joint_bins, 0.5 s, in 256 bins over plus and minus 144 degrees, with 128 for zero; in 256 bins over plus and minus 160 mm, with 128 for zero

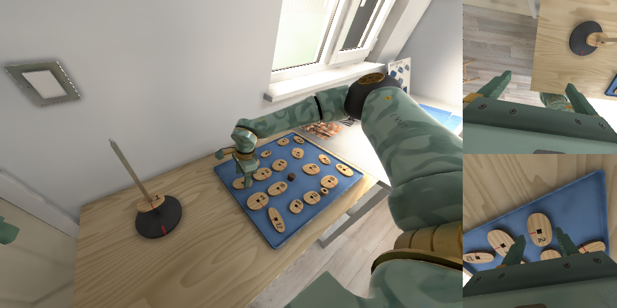R joints 116 45 -126 102 -107 73 -51, 514 -261 49, 0 0 -100, 99 -10 0, 60. L joints 138 59 -101 122 156 -120 103, 414 256 298, 0 0 -100, 0 -100 0, 110. Torso joints 221. Base. Head -28 42. Camera 192 -39 521, 66 -35 -67, -47 -88 0

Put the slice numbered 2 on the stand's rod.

124 127 128 126 127 125 129 140 128 128 128 128 128 128 128 255 128 128 128 128 128 128
